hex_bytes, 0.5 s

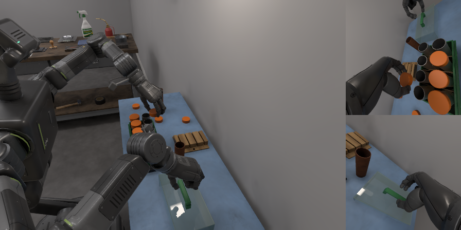R 34 524 383, 0 100 -1, 96 0 29, 34, tips 15 22 124, 24 71 125, 6 71 125, -10 40 66, -21 39 60. L -79 480 713, 13 97 18, -82 1 57, 37, tips 15 -19 124, 24 -71 125, 6 -72 125, -10 -42 56, -22 -41 51. Base. Camera 659, 0 57 82, 100 0 0

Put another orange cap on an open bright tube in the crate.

7FC7FE801800800800A4F800800800800800800800800800800800800800800800D1A67C5D87E67F27B1C40800800800800800800800800800800800800800800800800800800
